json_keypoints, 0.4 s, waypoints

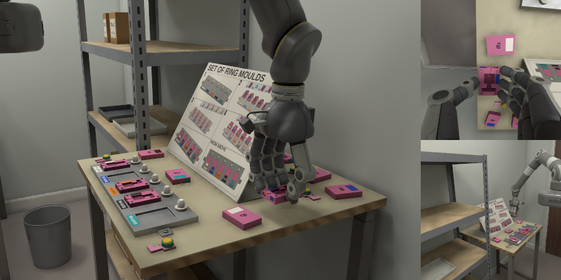R 553 -256 70, 1 4 -100, 0 100 4, 40, tips 0 -36 175, 30 27 178, 0 27 178, -30 27 178. Base. Camera 95 -827 376, 45 85 -28, 89 -46 0
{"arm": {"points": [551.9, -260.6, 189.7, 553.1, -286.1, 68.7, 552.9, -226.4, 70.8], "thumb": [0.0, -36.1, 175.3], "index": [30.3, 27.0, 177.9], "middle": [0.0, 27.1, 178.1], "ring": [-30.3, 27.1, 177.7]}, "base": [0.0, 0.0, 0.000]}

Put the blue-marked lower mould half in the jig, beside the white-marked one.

{"arm": {"points": [465.0, -206.5, 212.6, 465.8, -224.0, 91.8, 465.7, -178.7, 93.7], "thumb": [0.0, -22.3, 171.9], "index": [30.3, 19.4, 175.9], "middle": [0.0, 19.4, 176.1], "ring": [-30.3, 19.6, 175.8]}, "base": [-0.2, 0.0, 0.000]}
